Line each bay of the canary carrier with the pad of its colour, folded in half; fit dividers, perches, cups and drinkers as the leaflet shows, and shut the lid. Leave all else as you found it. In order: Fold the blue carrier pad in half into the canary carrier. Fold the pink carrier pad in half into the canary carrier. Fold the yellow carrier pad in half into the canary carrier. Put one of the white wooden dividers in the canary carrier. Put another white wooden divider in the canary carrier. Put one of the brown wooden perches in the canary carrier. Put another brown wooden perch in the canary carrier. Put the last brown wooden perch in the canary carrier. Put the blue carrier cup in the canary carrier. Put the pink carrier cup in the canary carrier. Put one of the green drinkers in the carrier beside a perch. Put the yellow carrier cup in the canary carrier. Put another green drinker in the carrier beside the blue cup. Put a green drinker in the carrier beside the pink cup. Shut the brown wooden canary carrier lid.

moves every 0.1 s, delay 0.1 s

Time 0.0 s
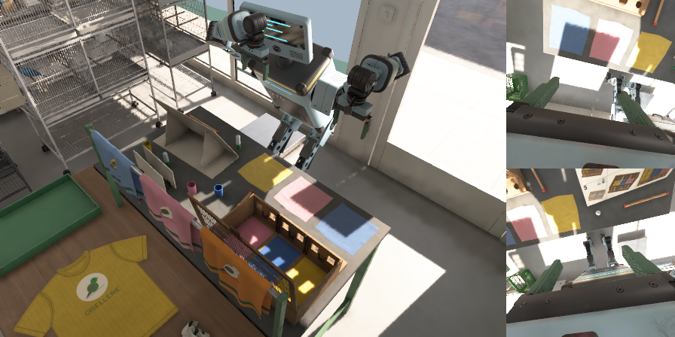C546 R505708586500600500427500568110e462689640 L590717506500600500428500569110e639684562

hold
B500501500
B501503500
B501506500
B501509500
B502511500
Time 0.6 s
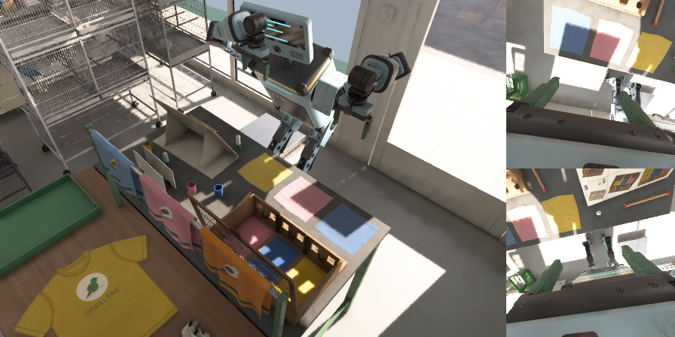C546 R505708586500600500427500568110e463689639 L591717505501600500428500569110e639684561

B503514500
B503517500
B503520500
B504522500
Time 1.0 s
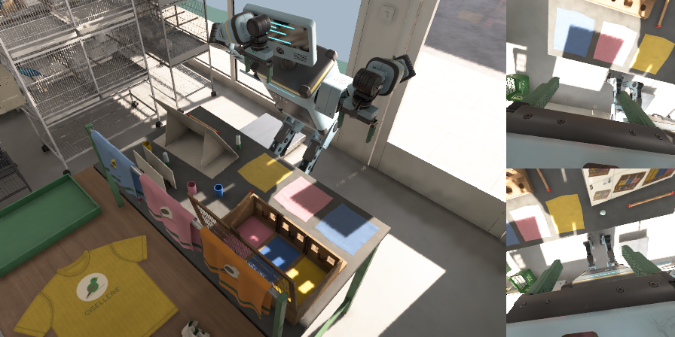C546 R509708581500600500427500568110e467689634 L595717500501600500428500569110e643684556

B505524500
B505527500
B505529500
B505531500
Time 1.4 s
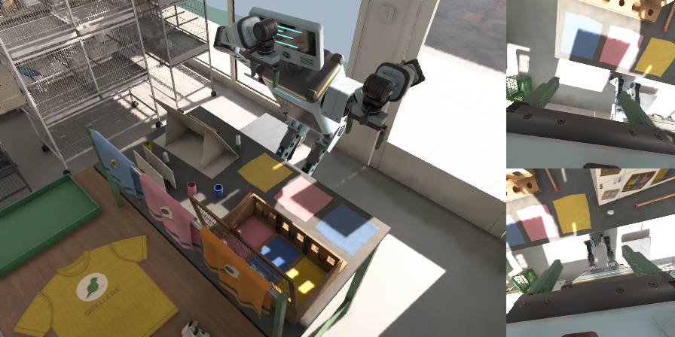C546 R515708572500600500427500568110e473689625 L601717491501600500428500569110e649684547

B506532501
B506534501
B507535500
B507536500
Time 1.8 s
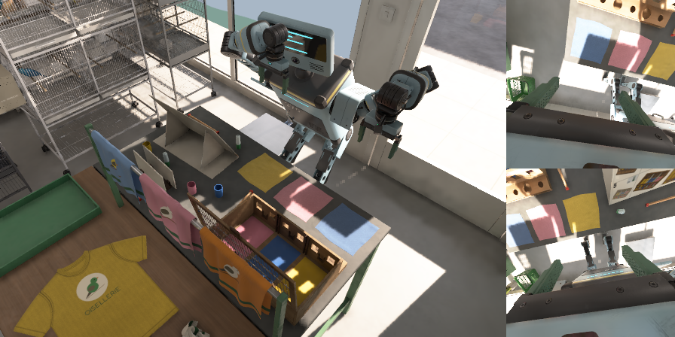C546 R523708562500600500427500568110e482689614 L609717481500600500428500569110e658684535

B506537500
B506538500
B507538500
B507539500
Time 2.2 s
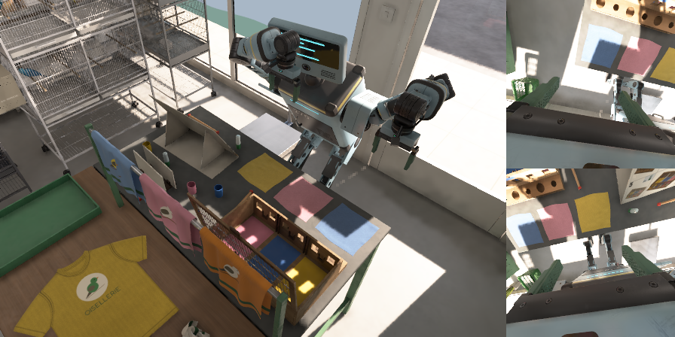C546 R534708547500600500427500568110e492689600 L620717466500600500428500569110e668684522

B507539500
B507539500
B507539500
B507539500
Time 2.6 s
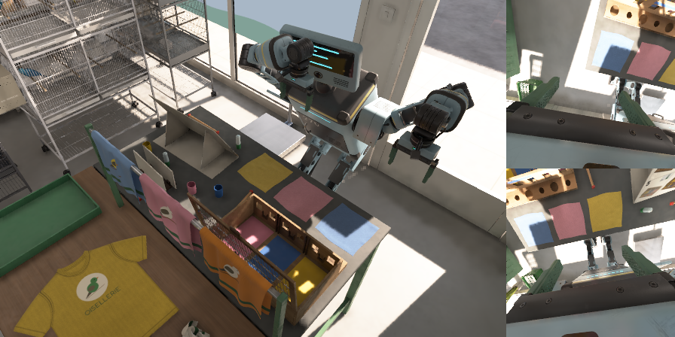C546 R545708532500600500427500568110e502689586 L630717452500600500428500569110e678684508

B507538500
B507536501
B506535501
B506534500
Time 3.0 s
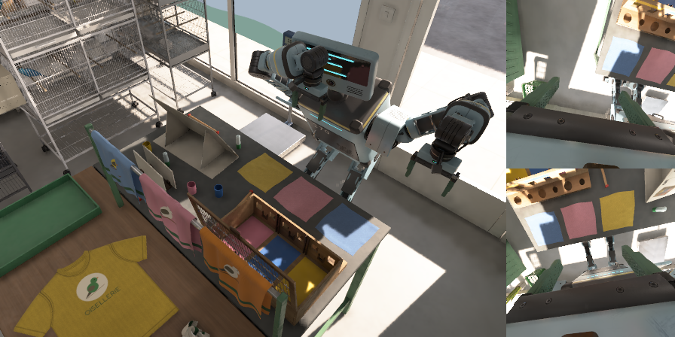C546 R555708518500600500427500568110e512689572 L641717438500600500428500569110e689684494

B506532500
B506531500
B505528500
B505526500
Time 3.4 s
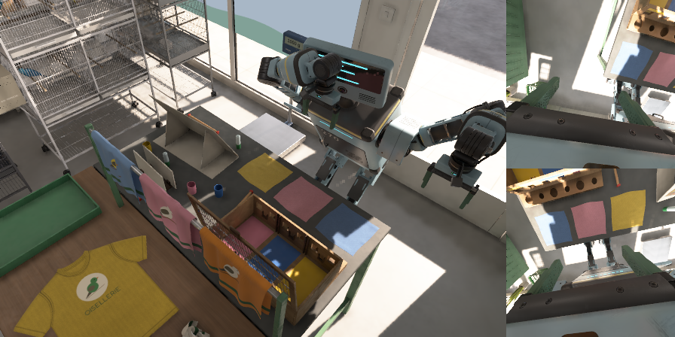C546 R563708507500600500427500568110e521689560 L649717426500600500428500569110e697684482

B504524500
B504522500
B504520500
B503517500
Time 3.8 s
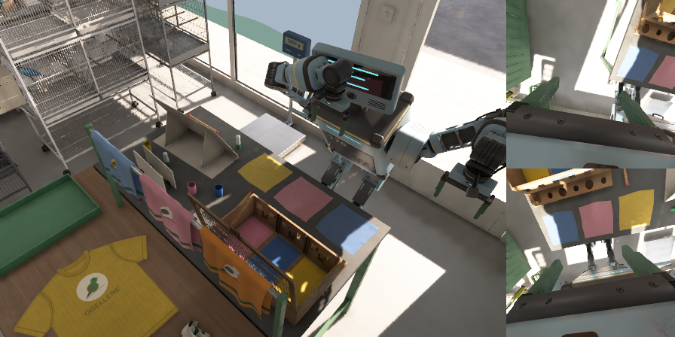C546 R570708498500600500427500568110e528689552 L656717417500600500428500569110e704684474

B502514500
B502511500
B502509500
B501506500
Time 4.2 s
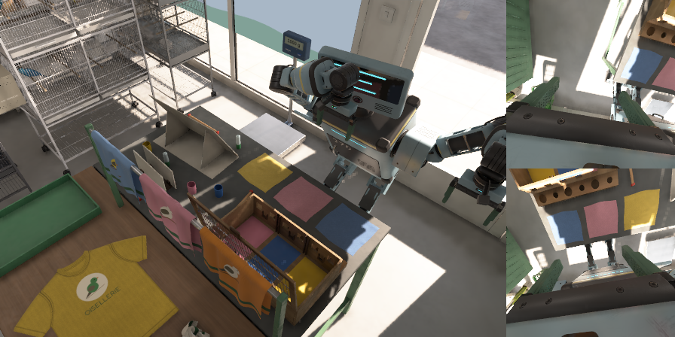C546 R574708493500600500427500568110e531689546 L660717412500600500428500569110e708684468

hold
B500501500
hold
B500502500
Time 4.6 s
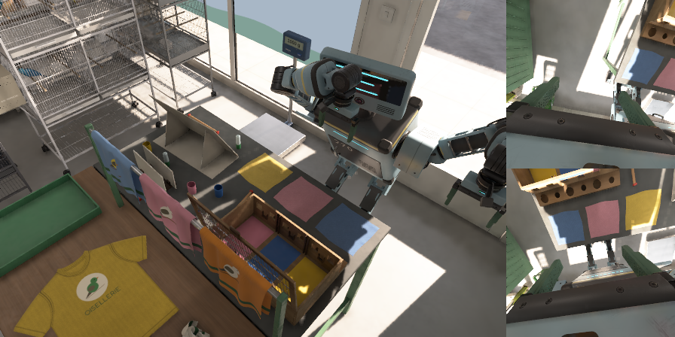C546 R575708491500600500427500568110e533689545 L661717411500600500428500569110e709684467

B501503500
B501504500
B501505500
B501505500
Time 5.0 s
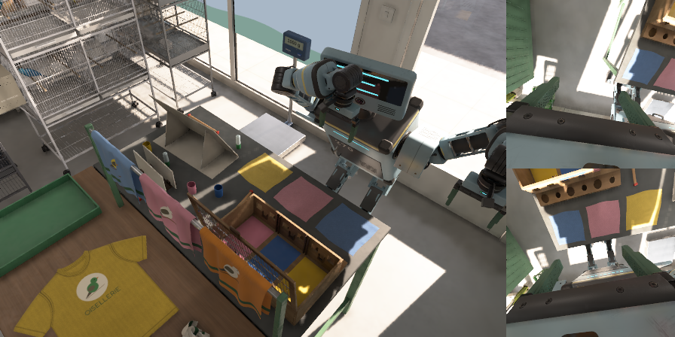C546 R576708490500600500427500568110e533689544 L661717410500600500428500569110e709684466

B501506500
B501507500
B501508500
B502508500
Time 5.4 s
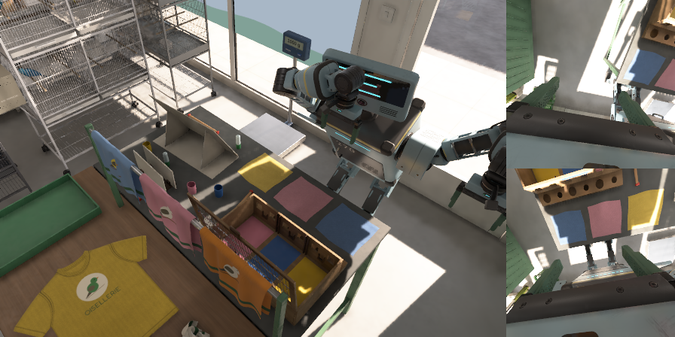C546 R577708488500600500427500568110e535689542 L663717408500600500428500569110e711684464

B502508500
B502509500
B501510500
B501510500
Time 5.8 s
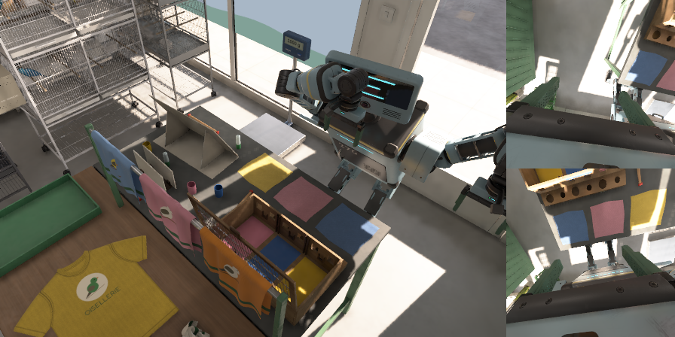C546 R579708485500600500427500568110e537689539 L665717404500600500428500569110e713684461

B502510500
B502510500
B502510500
B502511500
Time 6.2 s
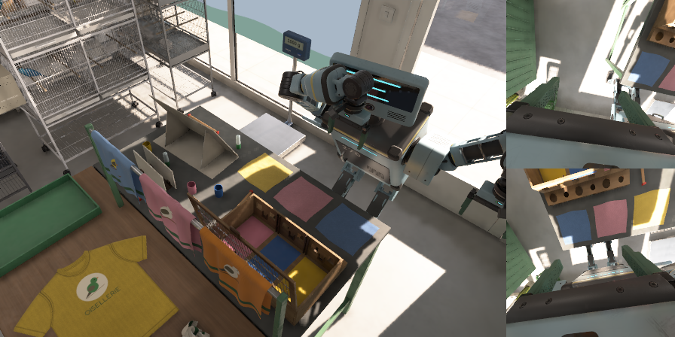C546 R582708481500600500427500568110e540689535 L668717401500600500428500569110e716684457

B502511500
B502510500
B502510500
B502510500
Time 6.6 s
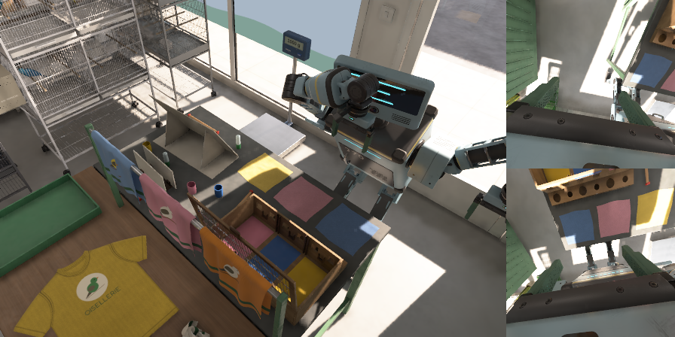C546 R585708477500600500427500568110e543689531 L671717397500600500428500569110e719684453

B501509500
B501509501
B501508501
B502508500
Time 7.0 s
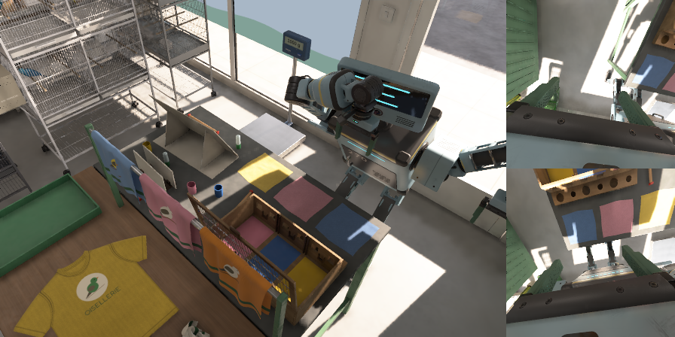C546 R588708474500600500427500568110e545689528 L674717394500600500427500569110e722684450

B502507499
B501506500
B501506500
B501505500
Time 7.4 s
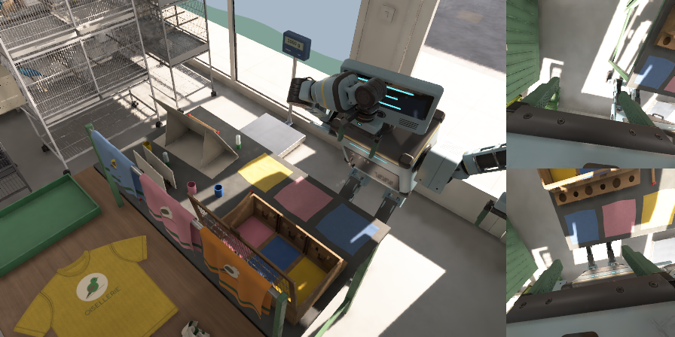C546 R589708471500600500427500568110e547689525 L675717391500600500427500569110e723684447

B501504500
B500503500
B500502500
B500502500
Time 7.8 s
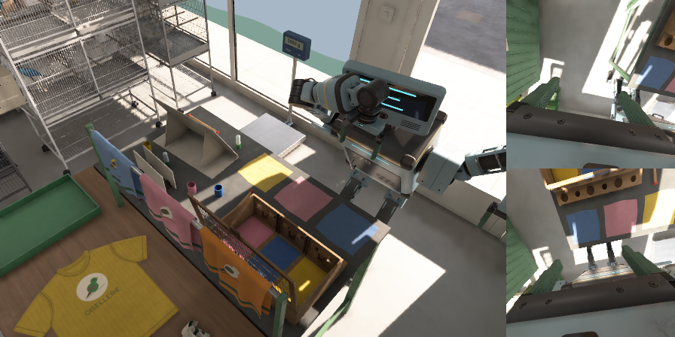C546 R590708470500600500427500568110e548689524 L676717389500600500427500569110e725684446

hold
hold
hold
hold
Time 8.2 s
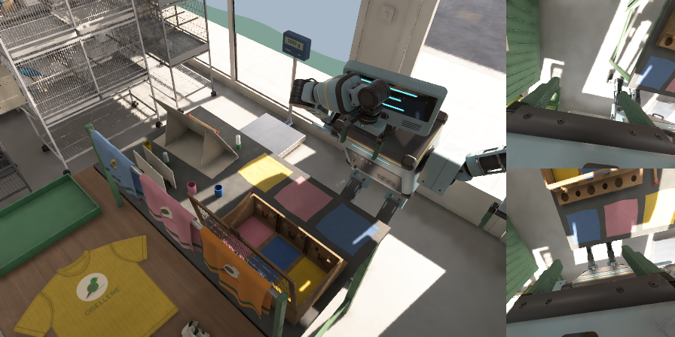C546 R591708470500600500427500568110e549689523 L677717389500600500427500569110e725684445

hold
hold
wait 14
R501500500500500499500
R504501499500501498500
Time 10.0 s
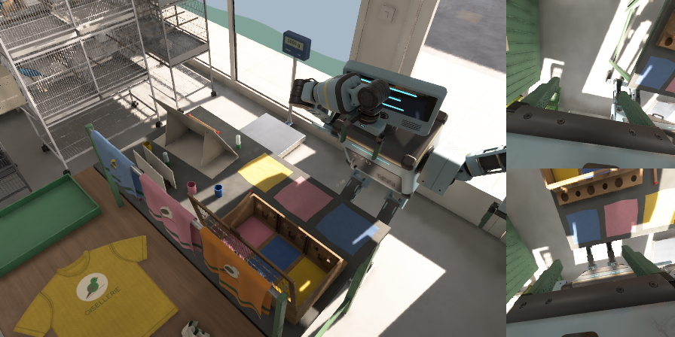C546 R591708470500600500427500568110e549689523 L677717389500600500427500569110e725684445

R506502498499501496500
R509502498499502494500e497501502
R511502498499502493500e497500503
R514502498499503491500e497501502
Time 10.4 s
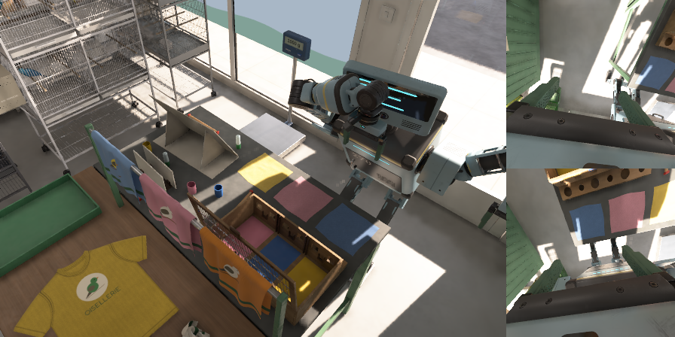C546 R594709469507600499429506570110e548690523 L677717389500600500427500569110e725684445

R517502497499504489500e495503501
R519501497499504487500e495503501
R522499498499505486500e495503502
R524498498500506484500e494504502
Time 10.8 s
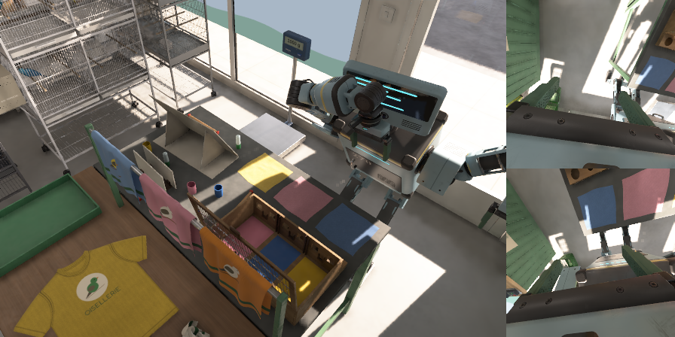C546 R602709468524597497435519574110e546690524 L677717389500600500427500569110e725684445

R526496498501507482500e493504502
R527493498503509480500e492505502
R527490498504510479500e492505502
R527487497505510478500e492505503
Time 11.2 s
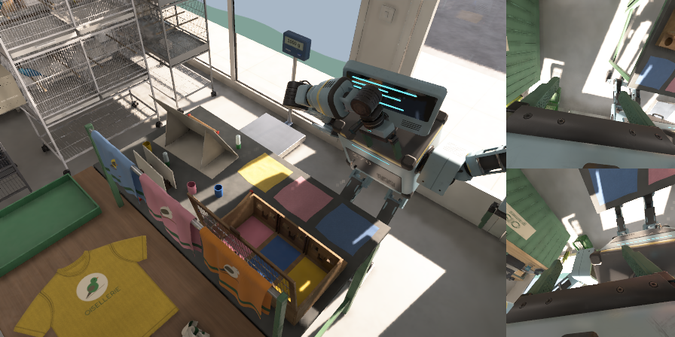C546 R614707467549587495452532582110e543692525 L677717389500600500428500569110e725684445

R527484497506511476500e491506503
R526480497508512475500e490507503
R523476496510513474500e491507503
R520473494512514473500e490507504
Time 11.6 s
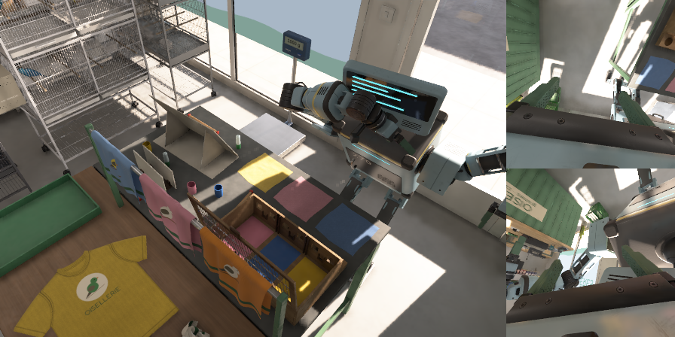C546 R625699466576564492480535592110e540694526 L677717389500600500427500569110e725684445

R516471492514515472500e490508504
R512468490516515471500e490508504
R506467487519515470500e490508504
R501467484521515469500e490508504
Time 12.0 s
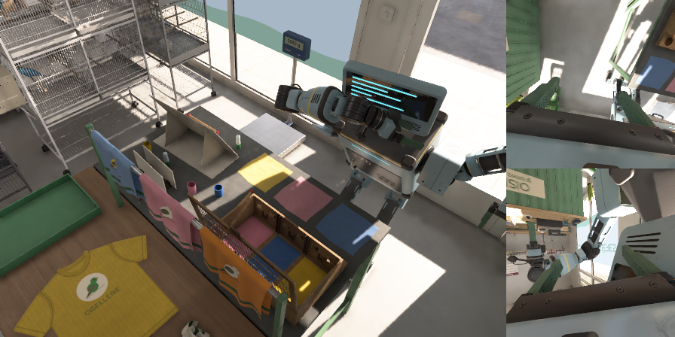C546 R632685462594530483513513598110e536697527 L677717389500600500427500569110e725684445

R496470481522515469500e491508503
R491472477524515469500e492508502
R487477473525515469500e493508501
R482485470527515469500e494508501
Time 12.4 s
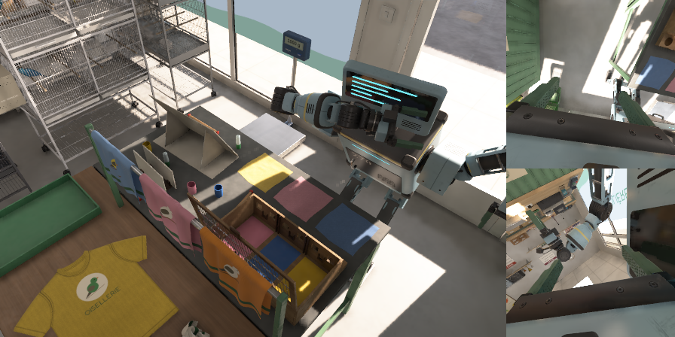C546 R629673453594495465531467589110e532700529 L677717389500600500428500569110e725684445

R478493467529515470500e494508501
R474502465530515471500e495507500
R472512465531516473500
R470523467532516475500
